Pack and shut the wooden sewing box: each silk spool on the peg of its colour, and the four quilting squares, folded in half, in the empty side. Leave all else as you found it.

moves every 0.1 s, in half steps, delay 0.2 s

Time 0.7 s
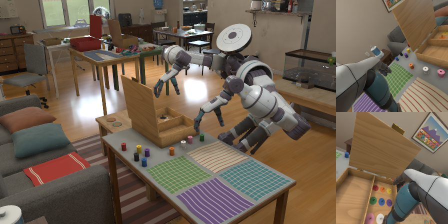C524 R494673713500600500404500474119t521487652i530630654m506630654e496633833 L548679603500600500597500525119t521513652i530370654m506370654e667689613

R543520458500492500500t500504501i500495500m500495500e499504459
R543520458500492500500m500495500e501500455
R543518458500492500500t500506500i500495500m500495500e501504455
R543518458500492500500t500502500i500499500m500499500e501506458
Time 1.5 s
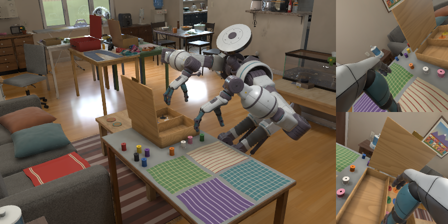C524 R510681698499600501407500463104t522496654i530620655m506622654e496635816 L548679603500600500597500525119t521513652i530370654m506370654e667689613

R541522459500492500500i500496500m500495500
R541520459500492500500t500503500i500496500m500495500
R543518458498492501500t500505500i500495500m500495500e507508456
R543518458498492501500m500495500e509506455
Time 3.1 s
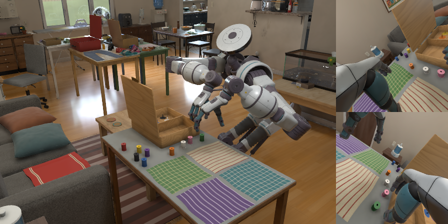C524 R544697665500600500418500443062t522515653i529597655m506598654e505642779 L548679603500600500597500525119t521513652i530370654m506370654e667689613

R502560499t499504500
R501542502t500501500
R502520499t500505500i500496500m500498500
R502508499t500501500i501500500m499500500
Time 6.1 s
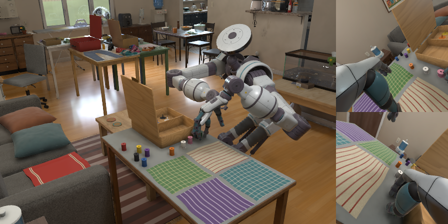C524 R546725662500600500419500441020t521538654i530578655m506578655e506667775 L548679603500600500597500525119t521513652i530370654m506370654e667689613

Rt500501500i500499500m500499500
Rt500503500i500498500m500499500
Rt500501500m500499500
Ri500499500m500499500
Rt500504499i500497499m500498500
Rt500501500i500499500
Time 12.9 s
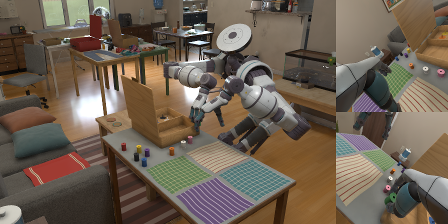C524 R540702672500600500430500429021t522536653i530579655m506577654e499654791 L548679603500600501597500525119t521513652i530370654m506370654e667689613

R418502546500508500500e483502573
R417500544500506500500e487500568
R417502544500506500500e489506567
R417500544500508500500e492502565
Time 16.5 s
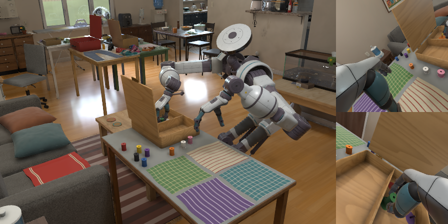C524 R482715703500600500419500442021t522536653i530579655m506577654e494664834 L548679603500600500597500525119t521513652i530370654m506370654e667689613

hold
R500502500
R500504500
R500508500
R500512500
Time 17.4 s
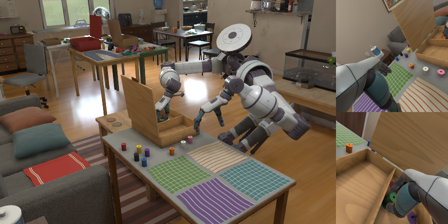C524 R483718703500600500419500442021t522536653i530579655m506577654e494666834 L548679603500600500597500525119t521513652i530370654m506370654e667689613

hold
hold
hold
hold
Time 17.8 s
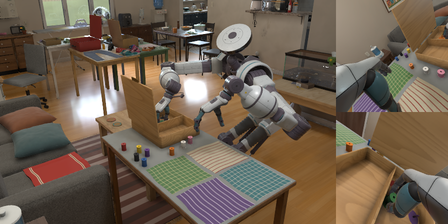C524 R482719703500600500419500442021t522536653i530579655m506577654e494666834 L548679603500600500597500525119t521513652i530370654m506370654e667689613

Rt500501500i500499500
Rt500499500i500501500
Rm500501500
Rt500499500i500501500m500502500
Rt500499500i500501500
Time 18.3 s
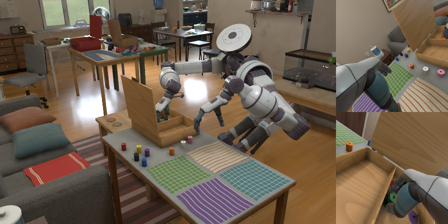C524 R482719703500600500419500442023t521535653i530580655m506577654e494666834 L548679603500600500597500525119t521513652i530370654m506370654e667689613

Rt500497500i500503500m500504500
Rt500493500i500507500m500508500
Rt500494500
hold
Rt500499500m500502501
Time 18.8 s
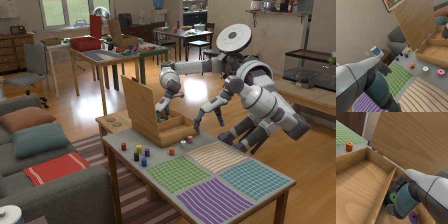C524 R482719703500600500419500442036t521529653i530586655m506585654e494666834 L548679603500600500597500525119t521513652i530370654m506370654e667689613

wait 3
R500494500
R500484500
R500470500
R500458500
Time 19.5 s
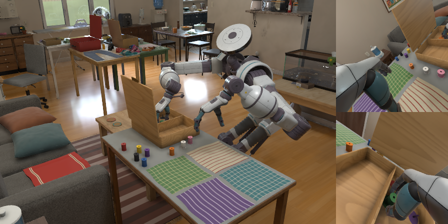C524 R482719703500600500419500442039t521528653i530587655m506587655e494666834 L548679603500600500597500525119t521513652i530370654m506370654e667689613

R501444497
R504438491i500501500m500501500e498464489
R516450468500502500500e497466464
R531466442500504500500t500499500e498474438
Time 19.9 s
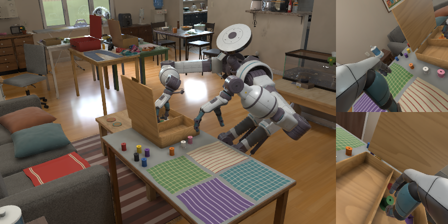C524 R483711703500600500419500442039t521528653i530587655m506587655e494662834 L548679603500600500597500525119t521513652i530370654m506370654e667689613

R541484420500504500500i500501500m500501500e501488411
R543494412500506500500t500498500e505492402
R547502410500506500500i500501500m500501500e509496397
R548500411500506500500m500501500e514494401
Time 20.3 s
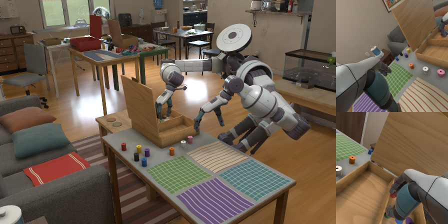C524 R488703693500600500417500444040t521528653i530588655m506588655e494657823 L548679603500600500597500525119t521513652i530370654m506370654e667689613

R548498411501506502500i500501500m500502500e518494401
R548498411t500499500e523496401
R547502410498504501500t500498500i500502499e526498403
R545500411498506501500e530496406
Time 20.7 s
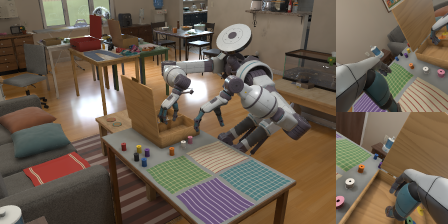C524 R498703672500600501415501448043t521527653i530590655m506590655e497656797 L548679603500600500597500525119t521513652i530370654m506370654e667689613

R545500411498506501500i500502500m500501499e535496405
R546500412500506500500t501498500e539498405
R546506412498506501500m500502499e542500410
R543516419498506501500m500501500e543506416
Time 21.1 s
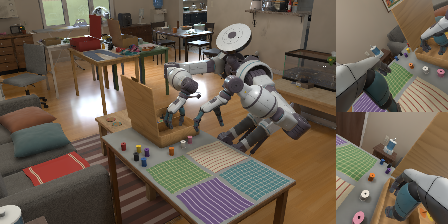C524 R507703656500600500413501450046t521525653i530591654m506591655e502655782 L548679603500600500597500525119t521513652i530370654m506370654e667689613

R530534445
R513552474t500501500
R501560495
R500558500i500499500m500499500e500528500
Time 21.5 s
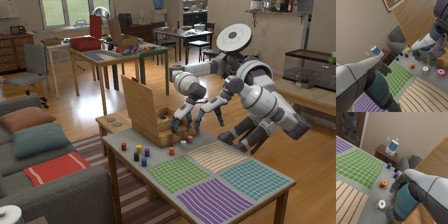C524 R515707641500600501411501454048t522524653i530592655m506592654e511656766 L548679603500600500597500525119t521513652i530370654m506370654e667689613

R501550502t500503500i500498500
R501542502t500501500i500499500
R501536502t500502500i500498500
R500528500t500499500i499500500
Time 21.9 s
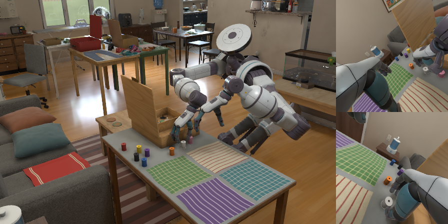C524 R515718640500600500411500454046t522525653i530591655m506592654e511662765 L548679603500600500597500525119t521513652i530370654m506370654e667689613

R500520500
R500512500i500501500
R500506500
hold
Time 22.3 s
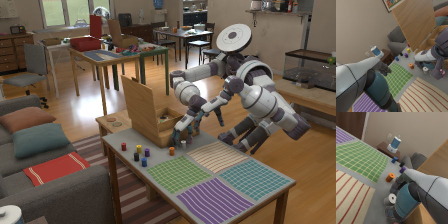C524 R515724640500600500411500454045t522526653i529590655m506591654e511666765 L548679603500600500597500525119t521513652i530370654m506370654e667689613

hold
Rt500501500i500498500m500499500
Rt500505500i500495500m500496500
Rt500508500i500491500m500492500
Rt500510500i500490500m500490500
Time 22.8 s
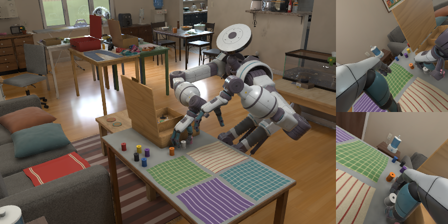C524 R515725640500600500411500454043t522526653i530589655m506590654e511667766 L548679603500600500597500525119t521513652i530370654m506370654e667689613

Rt500509500i500495500m500491500
Rt500503500i500496500m500496500
Rt499502500m500497500
Rt500500499m500501500
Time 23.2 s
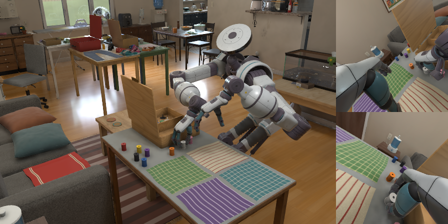C524 R515725640500600500411500454024t522536653i530581655m506580654e511667766 L548679603500600500597500525119t521513652i530370654m506370654e667689613

Rt500501499i500498499
Rt500503499i500496499m500499500
Ri500497499
hold
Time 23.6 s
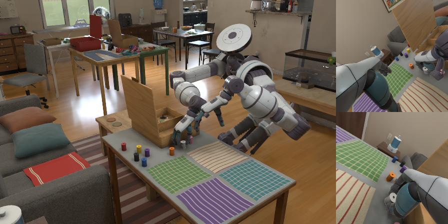C524 R515725640500600500411500454024t521536653i530579655m506580654e511667766 L548679603500600500597500525119t521513652i530370654m506370654e667689613

Rt501503500
hold
R500496500
R500490500
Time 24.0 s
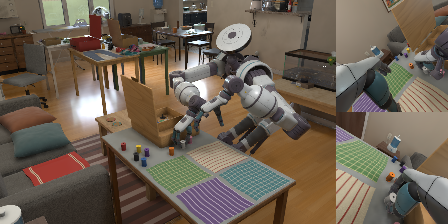C524 R515725640500600500411500454022t521536653i530579654m506578654e511667766 L548679603500600500597500525119t521513652i530370654m506370654e667689613

R500478500
R500462500e499474498
R500446500e499464498
R500434500e499462498
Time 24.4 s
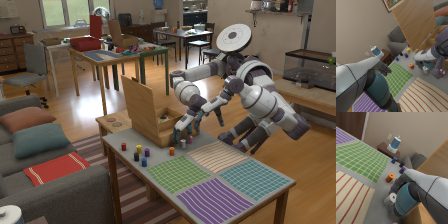C524 R515722640500600500411500454022t522536653i530579654m506578654e511666766 L548679603500600500597500525119t521513652i530370654m506370654e667689613

R498432501e499464498
R498430504e498462501
R494436517
R488448542500498500500
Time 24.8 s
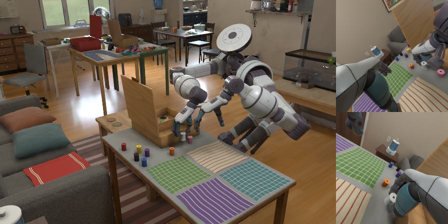C524 R515709640500600500411500454022t522536653i530579654m506578654e511659766 L548679603500600500597500525119t521513652i530370654m506370654e667689613

R480468568500496500500
R475486584502496499500e461492579
R475496591502496499500e460496589
R475500591502496499500e463500591
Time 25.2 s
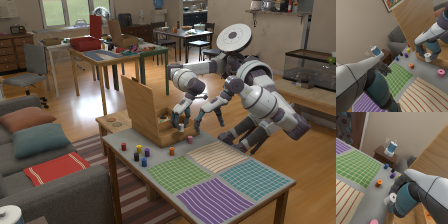C524 R512700652500600500412500452022t522536653i530579654m506578654e505653777 L548679603500600501597500525119t521513652i530370654m506370654e667689613

R475502591502496499500e467504594
R475500591502496499500e472504593
R476502593502496499500e474506594
R476500593502496499500e478504597
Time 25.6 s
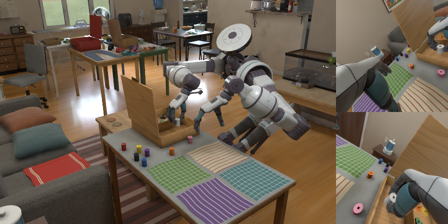C524 R507699668500600500414499450022t522536653i530579654m506578654e499653791 L548679603500600501597500525119t521513652i530370654m506370654e667689613

R475500591502496499500e483504596
R475500591502496499500e487504596
R475502591502496499500e491504598
R475500591502496499500e495504601
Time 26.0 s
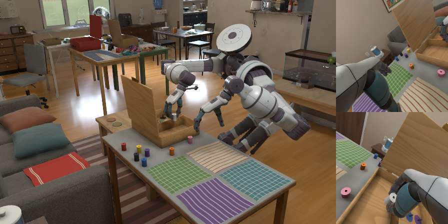C524 R502699687499600500415499447022t522536653i530579654m506578654e495654811 L548679603500600501597500525119t521513652i530370654m506370654e667689613

R475500591502496499500e499504600
R473500592502496499500e504504605
R475500591500496500500e508504604
R475500591499496498500e513504601
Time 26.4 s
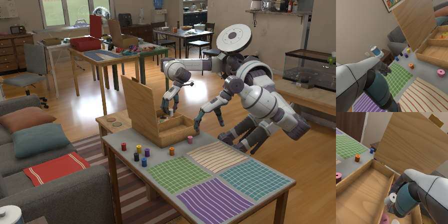C524 R497700708500600500417500444022t522536653i530579654m506578654e494656836 L548679603500600501597500525119t521513652i530370654m506370654e667689613

R479512582502496499500e514510591
R482524564e514516571
R488540539502498499500e510522545
R494546517e506524522
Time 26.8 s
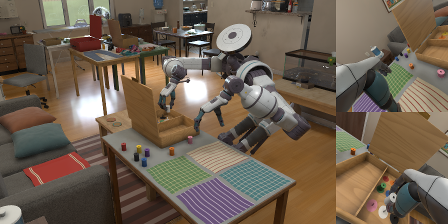C524 R492702725499600500418499442022t522536653i530579654m506578654e496658855 L548679604500600500597500525119t521513652i530370654m506370654e667689613

R499538503
R500528500
R500516500
hold
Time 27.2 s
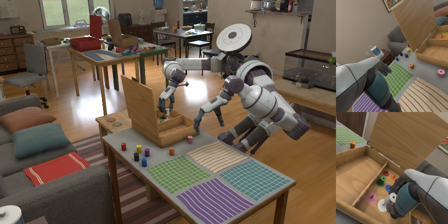C524 R492709727500600500419500442022t522536653i530579654m506578654e497661857 L548679603500600500597500525119t521513652i530370654m506370654e667689613

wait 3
R500500500
R500502500
R500506500
R500510500
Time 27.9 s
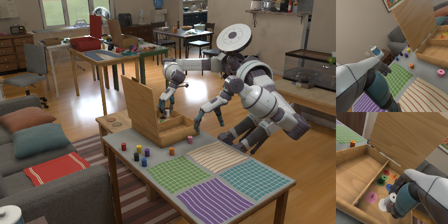C524 R491710727500600500419500442022t522536653i530579654m506578654e497663857 L548679603500600500597500525119t521513652i530370654m506370654e667689613

R500512500
R500512500
R500514500
R500516500
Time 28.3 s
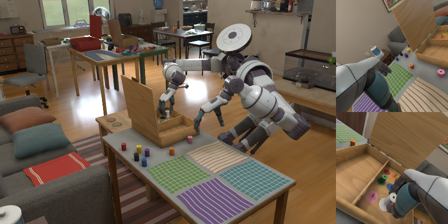C524 R491712727500600500419500442022t522536653i530579654m506578654e497664857 L548679603500600500597500525119t521513652i530370654m506370654e667689613

R500518500
R498518501
R498518501
R500516500
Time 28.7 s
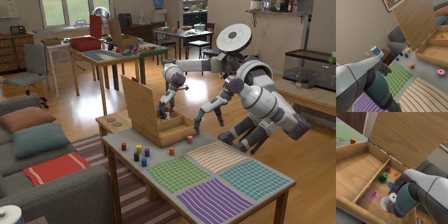C524 R491715727500600500419500442022t522536653i530579654m506578654e498666857 L548679603500600500597500525119t521513652i530370654m506370654e667689613

R502514499e500502500
R500510500e500498500
R500506500
hold
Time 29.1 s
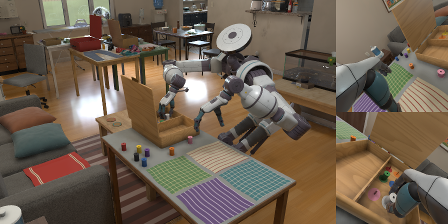C524 R491719727500600500419500442022t522536653i530579654m506578654e498667858 L548679603500600500597500525119t521513652i530370654m506370654e667689613

hold
R500500500
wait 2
Rt501502500i500499500
Rt501500500i500499500
Rt500499500i500501500m500501500
hold
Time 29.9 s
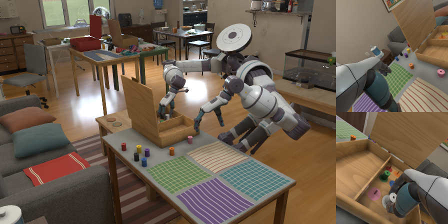C524 R491719727500600500419500442022t522536653i530579655m506578654e498667858 L548679603500600500597500525119t521513652i530370654m506370654e667689613

Rt500499500i500501500m500502500
Rt500498500i500502500m500502500
Rt500495500i500505500m500506500
Rt500494500i500506500m500507500
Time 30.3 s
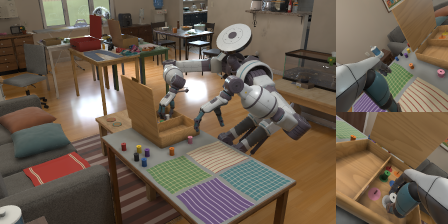C524 R491719727500600500419500442025t522535653i530580655m506580654e498667858 L548679603500600500597500525119t521513652i530370654m506370654e667689613

Ri500505500
hold
Rt500499500m500501500
hold
